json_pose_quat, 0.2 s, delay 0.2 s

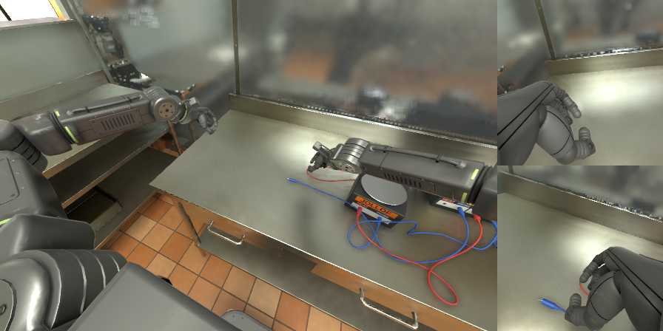R 624 28 111, -4 46 -89, 100 -3 -6, 10, tips 14 24 91, 14 56 92, 5 37 62, -8 34 55, -18 33 50. L 561 363 208, 20 -51 -84, -94 -34 -2, 8, tips 15 -25 90, 15 -54 91, 6 -36 62, -8 -34 55, -18 -33 50. Base. Head 25 45. Camera 128 37 562, 64 30 -71, 42 -91 0
{"right": {"position": [0.624, 0.028, 0.111], "rotation": [0.184, -0.700, -0.674, -0.148], "gripper": 0.010, "thumb": [0.014, 0.024, 0.091], "index": [0.014, 0.056, 0.092], "middle": [0.005, 0.037, 0.062], "ring": [-0.008, 0.034, 0.055], "little": [-0.018, 0.033, 0.050]}, "left": {"position": [0.561, 0.363, 0.208], "rotation": [0.156, 0.783, -0.553, 0.240], "gripper": 0.008, "thumb": [0.015, -0.025, 0.090], "index": [0.015, -0.054, 0.091], "middle": [0.006, -0.036, 0.062], "ring": [-0.008, -0.034, 0.055], "little": [-0.018, -0.033, 0.050]}, "base": [0.000, 0.000, 0.000], "head": [0.435, 0.784]}

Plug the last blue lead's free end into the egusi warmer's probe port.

{"right": {"position": [0.628, 0.055, 0.032], "rotation": [0.185, -0.694, -0.680, -0.147], "index": [0.014, 0.056, 0.091], "ring": [-0.008, 0.034, 0.056]}, "left": {"position": [0.561, 0.362, 0.209], "thumb": [0.015, -0.024, 0.091], "index": [0.015, -0.055, 0.092], "middle": [0.006, -0.037, 0.062], "little": [-0.017, -0.033, 0.050]}, "head": [0.433, 0.784]}
